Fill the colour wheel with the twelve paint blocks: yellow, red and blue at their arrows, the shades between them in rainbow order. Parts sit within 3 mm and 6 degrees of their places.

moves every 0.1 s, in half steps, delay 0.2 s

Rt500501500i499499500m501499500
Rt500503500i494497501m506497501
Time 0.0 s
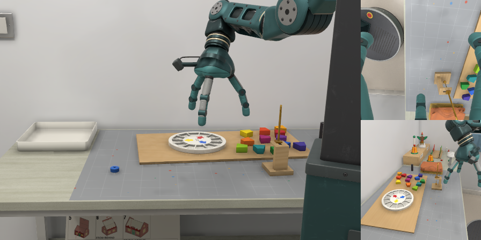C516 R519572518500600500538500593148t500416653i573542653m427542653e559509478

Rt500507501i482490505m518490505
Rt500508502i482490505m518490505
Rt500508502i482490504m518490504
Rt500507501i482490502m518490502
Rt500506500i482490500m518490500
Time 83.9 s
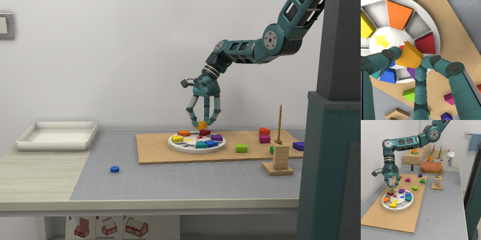C516 R518605613502600500594498534024t500458653i508505653m492505653e569532566

R445510482503568503500
R469508489503538503500
R489506497503516503500
hold
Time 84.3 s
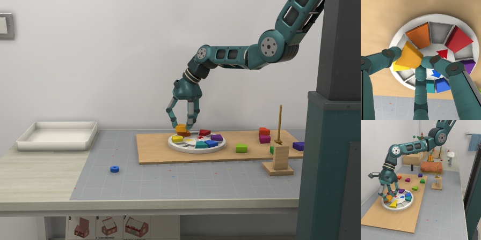C516 R503607608501600499595498469024t500458653i508505653m492505653e565534557

hold
hold
R499510499
R499520499500498500500
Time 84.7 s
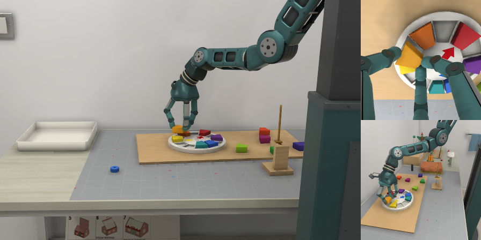C516 R502608607500600500593500462024t500458653i508505653m492505653e564535556

R500522500
R501516501
R500512500
R499512501
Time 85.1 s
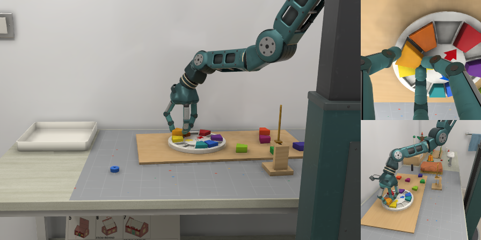C516 R502611607500600500593500463024t500458653i508505653m492505653e563534557

R500512500
R500510500
hold
hold
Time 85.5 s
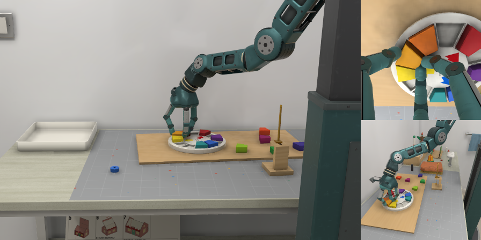C516 R502614607500600500593500463024t500458653i508505653m492505653e563533558

hold
Rt500487500i503502500m497502500
Rt500486501
Rt500486501i504502500m496502500
Rt500490499i502501500
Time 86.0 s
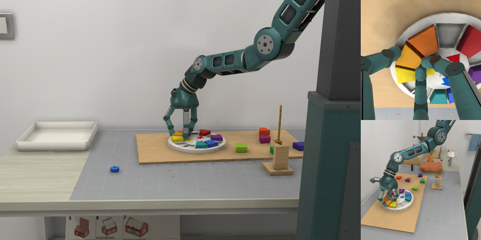C516 R502615607500600500593500463025t500456653i508505653m492505653e562533558

Rt500498499i499500500m500500501
Rt500501499m501499500
Rt500503500
hold
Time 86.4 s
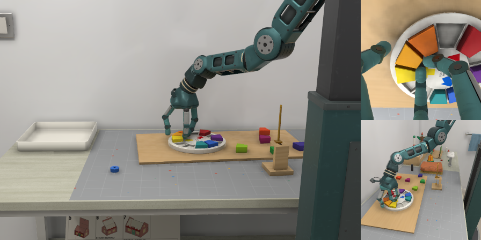C516 R502615607500600500593500463040t500441653i511506652m489507653e562533558

hold
R501488499
R504474499
R507466498t500501500
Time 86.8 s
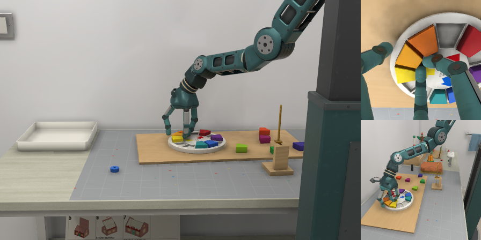C516 R502614607500600500593500463037t500444653i510506653m490506653e562533558

R514468494500498500500
R541478481500496500500t500501499
R573486468500492500500t500501499
R605496455499488499500
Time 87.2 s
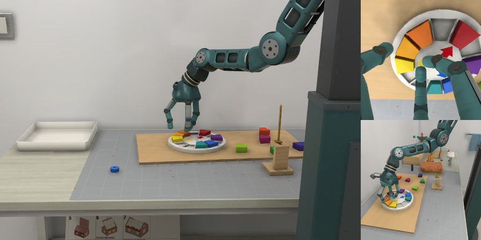C516 R504608606500600500593500464036t500445653i510506653m490506653e566536555

R624498448499486499500
R634502443499486499500
R632504445500486500500
R622512449500486500500
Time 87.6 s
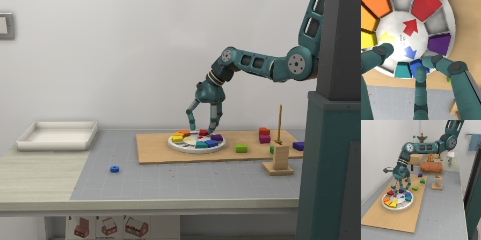C516 R526607597500600500596500471035t500446652i510506653m490506653e582544543

R607516453499488499500
R575516467499492499500
R542514482499496499500
R517510494
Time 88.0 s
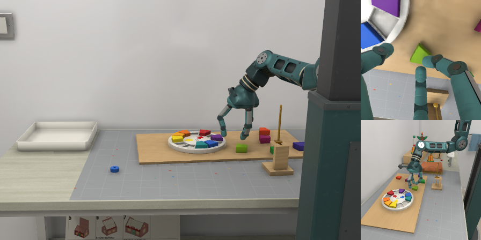C516 R549609586499600500598501480035t500446652i510506653m490506653e596547526

hold
hold
hold
R503516500
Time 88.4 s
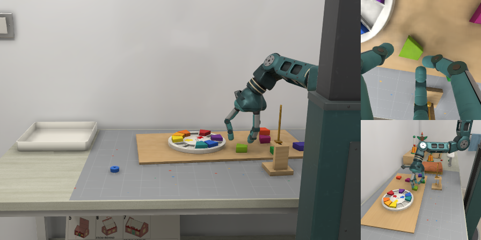C516 R553611585500600500598500481035t500446652i510506653m490506653e598547522

R507532501
R506534503500498500500
R503522503
R501512501
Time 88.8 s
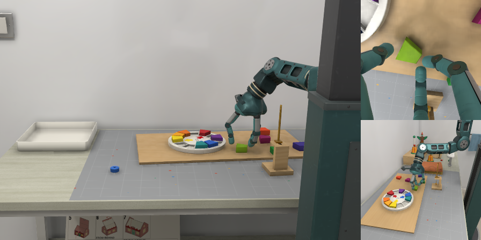C516 R554615585500600500598500481035t500446652i510506653m490506653e598547522

R500504500
hold
hold
Rt500511500i497498500m503498500
hold
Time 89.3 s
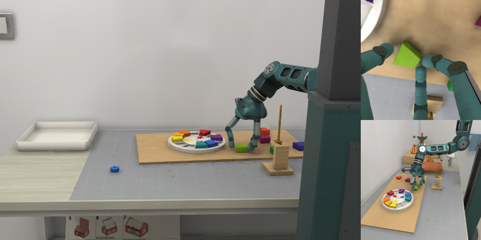C516 R554617585500600500598500482035t500446652i510506653m490506653e597547523

Rt500511500
Rt500508500
Rt500510500m502499499
Rt500511499i498499499
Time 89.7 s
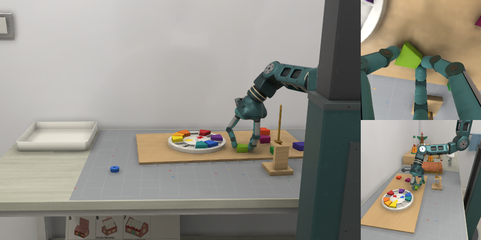C516 R554617585500600500598500482025t500456653i508505653m492505653e597547523

Rt500512498i497498498m504498498
Rt500514497i496498497
Rm506497497
Ri495497497
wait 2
R500480500
R500460500
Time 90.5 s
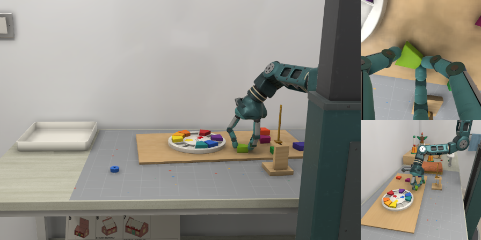C516 R554617585500600500598500482024t500458653i508505653m492505653e597547523

R499448501
R497452500
R480466503500492500500
R455480509500478500500
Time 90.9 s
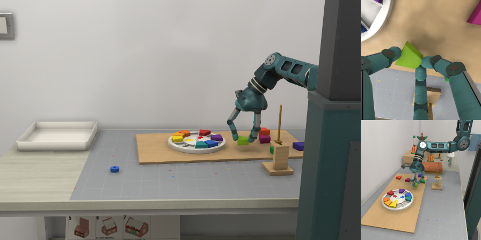C516 R554609585500600500598500482024t500458653i508505652m492505653e598547522

R414492519500458500500
R380498526500442500500
R359502530500434500500
R353502530500430500500
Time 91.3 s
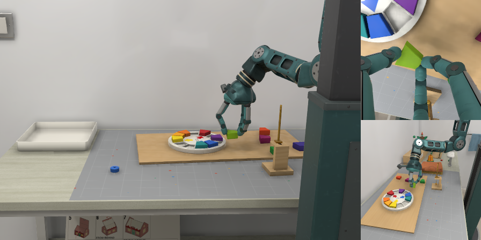C516 R541605588500600500600500503024t500458653i508505652m492505653e594547529

R365504527499436501500
R382508524499444501500
R415512518499458501500
R448508511500474503500
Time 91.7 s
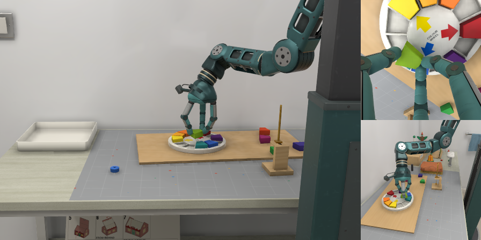C516 R513606594501600500588499547024t500458653i508505652m492505653e574540551

R477506503500488503500
hold
hold
R501500501500500500500
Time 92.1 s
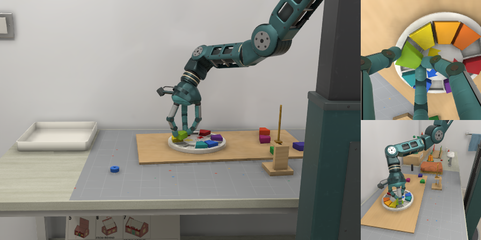C516 R503608596500600500579500561024t500458653i508505652m492505653e561531561

hold
hold
R500510500
R500520497500502500500
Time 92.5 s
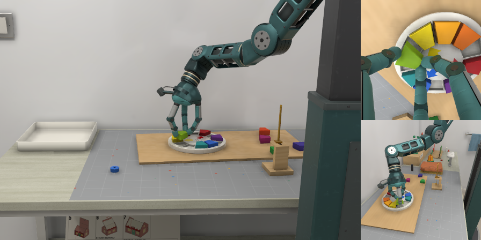C516 R503608596500600500579500562024t500458653i508505652m492505653e561531562

R500522497
R501518499
R500514500
R500512500
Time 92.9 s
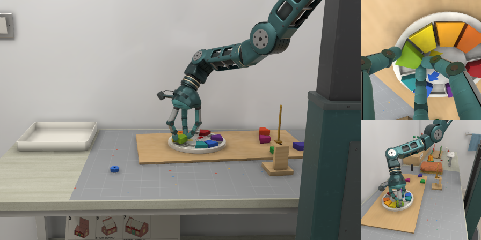C516 R503612595500600500579500561024t500458653i508505652m492505653e560530562

R499510501
R500510500
hold
hold
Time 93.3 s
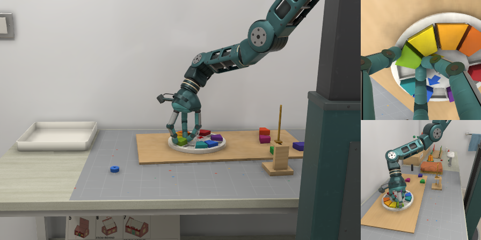C516 R503614595500600500579500561024t500458653i508505652m492505653e559528563

hold
Rt500487500i503502500m497502500
Rt500486501
Rt500486501i504502500m496502500
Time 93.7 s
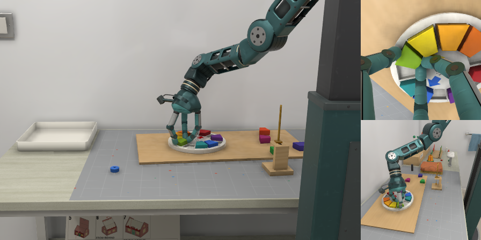C516 R503615595500600500579500561024t500458653i508505652m492505653e558528564

Rt500490499
Rt500498499i500500501m500500501
Rt500501499i499499500m501499500
Rt500503500i497499500m502499500
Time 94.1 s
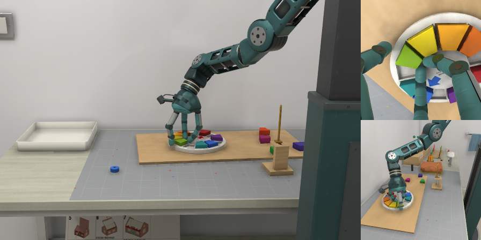C516 R503615596500600500579500561040t500441654i511507652m489507653e559528564

Ri497498500
Ri496498500
Ri496498499
hold
Ri500500499
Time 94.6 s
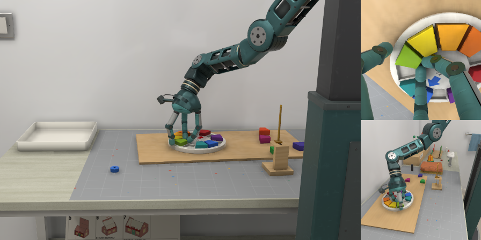C516 R503615596500600500579500561035t500444653i509505653m490506653e559528564

Ri503502500
R500498500i504502500
R501486501i504502500
R503474503i502501500
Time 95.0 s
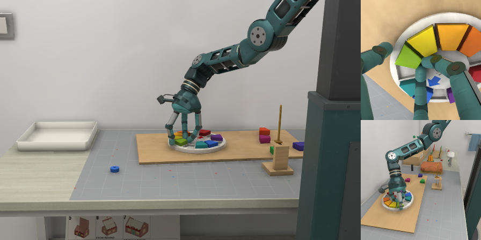C516 R503615596500600500579500561036t500444653i510506653m490506653e559528564

R507466501t500501500i499500500
R517468497500504500500
R545478491500508500500
R575488486500514500500t500501500m499500500
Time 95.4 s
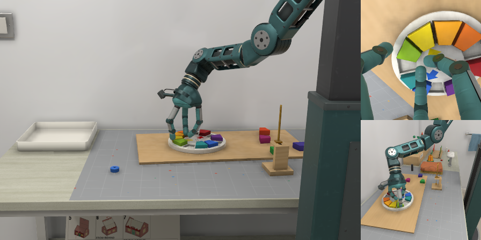C516 R504609596500600500579500561037t500444653i512507653m490506653e561530562

R606496480500520500500
R623500477500524500500
R631500474499526499500
R631500474499526499500t500501500
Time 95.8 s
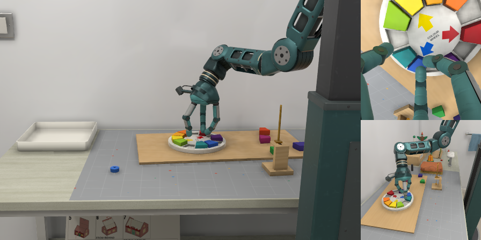C516 R521607593500600500586500551036t500445653i511506653m490506653e574540552

R630502476500526497500t500501499
R628502477501524499500
R631502477501524499500
R630504479499524499500
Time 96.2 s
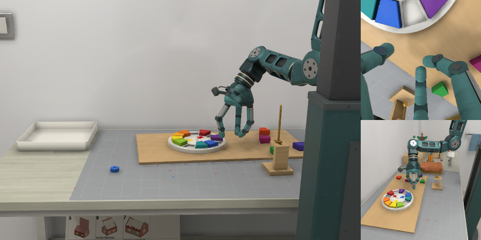C516 R547607587500600500594500535035t500446653i511506653m490506653e591546536

R621512479500524497500
R604516482500520497500
R571518488500514497500
R538514495500508497500
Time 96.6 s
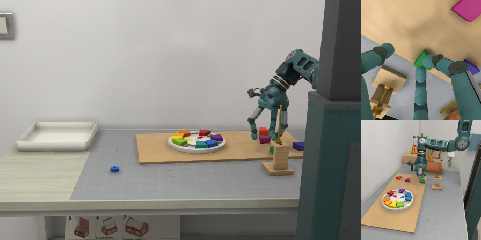C516 R573608582499600500598501518035t500446652i511506653m490506653e597547522

R514510500
R504504501
hold
hold
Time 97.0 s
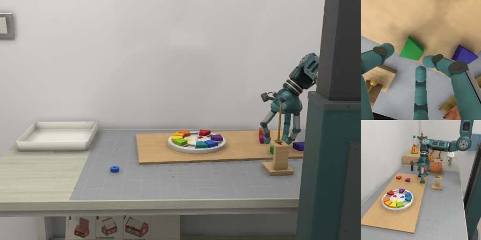C516 R580611581500600500599500513035t500446652i511506653m490506653e596546518

R503516503
R506530503
R504532501
R503524500
R501512501
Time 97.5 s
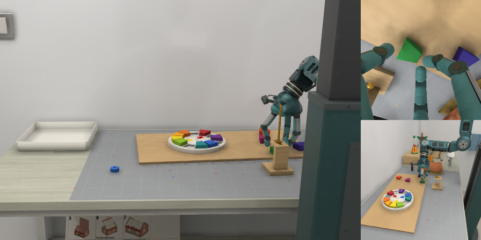C516 R581614581500600500599500514035t500446652i511506653m490506653e596546519

hold
hold
R500500500
Rt500511500i497498500m503498499
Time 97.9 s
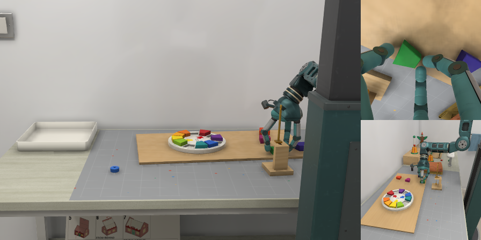C516 R581617582500600500599500514035t500446652i511506653m490506653e596546519

hold
Rt500510500
Rt500508500
Rt500509500i497499499m502499500
Rt500510499i496498499m504498500
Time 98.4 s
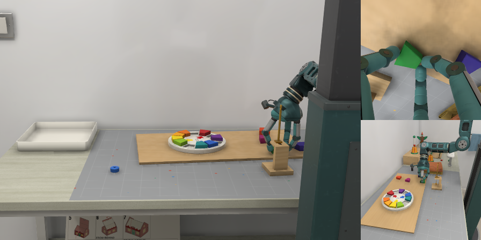C516 R581617582500600500599500514026t500456653i509505653m492505652e596546519

Rt500512498i495497498
Rt500514497i494496497m505497499
Ri493496496m505497497
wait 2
R500482500
R500462500
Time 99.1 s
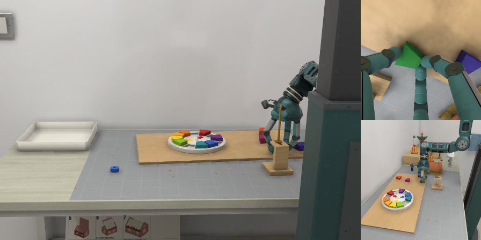C516 R581617582500600500599500514024t500458653i508505653m492505653e596546519

R500450500
R497452500500498500500
R482464502500492500500
R459480505500484500500
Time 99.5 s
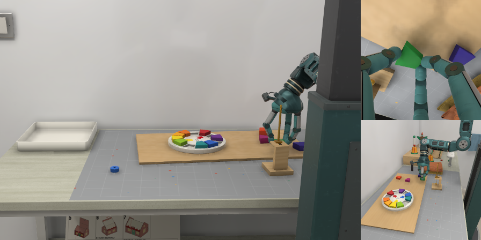C516 R581609582500600500599500514024t500458653i508505653m492505653e596546518

R424490512500470500500
R394494517499456501500
R373496519499448501500
R364496519499444501500
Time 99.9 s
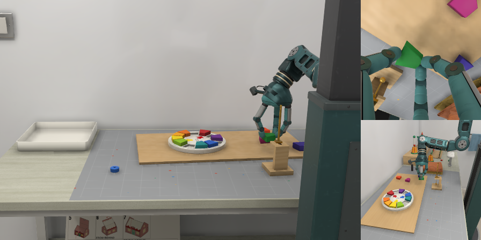C516 R570605583501600500596499529024t500458653i508505653m492505653e596547521

R362496519500444503500
R362494519500444503500
R363494517500444503500
R364494519499444501500
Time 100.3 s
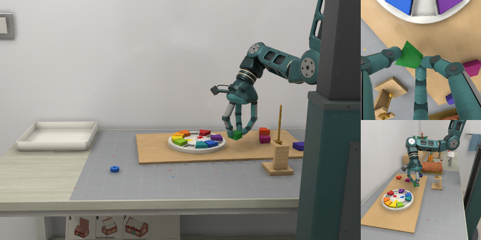C516 R543604587501600500578499563024t500458653i508505653m492505653e590546538

R373496519499448501500
R387494518500454503500
R422496511500468503500
R458496503500482500500
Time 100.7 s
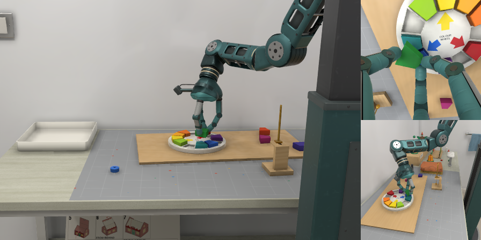C516 R516604591501600500548500587024t500458653i508505653m492505653e570537556

R487500499500492500500
R497498500
R501500501
hold
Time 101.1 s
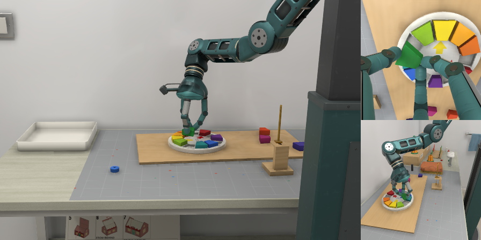C516 R508603592500600500537500593024t500458653i508505653m492505653e559529563

hold
R500508500e501510499
R501522499e501522499
R501530499e501530499
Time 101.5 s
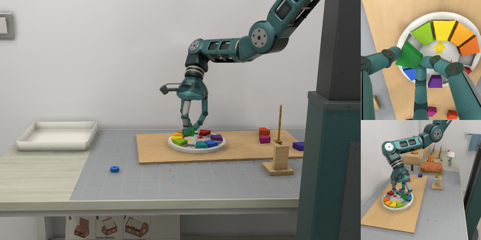C516 R508603592500600500537500593024t500458653i508505653m492505653e559529563

R500522500e500526500
hold
hold
hold
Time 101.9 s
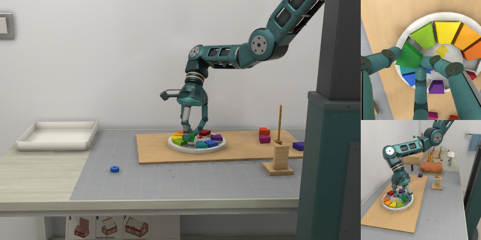C516 R508608592500600500537500593024t500458653i508505653m492505653e559534563

hold
hold
R501512501
R503522500
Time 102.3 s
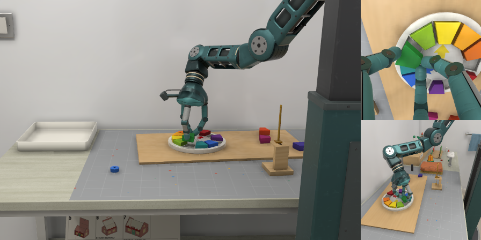C516 R508608592500600500537500593024t500458653i508505653m492505653e559534563

R503522500
R501516501
R500514500
R500512500
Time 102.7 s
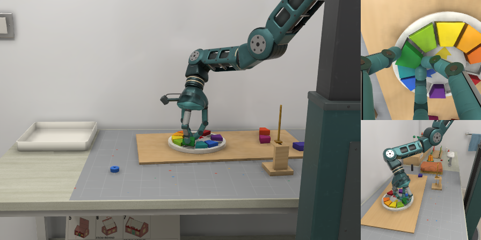C516 R508612592500600500537500593024t500458653i508505653m492505653e559534563

R500512500
R500510500
R500506500
R500502500
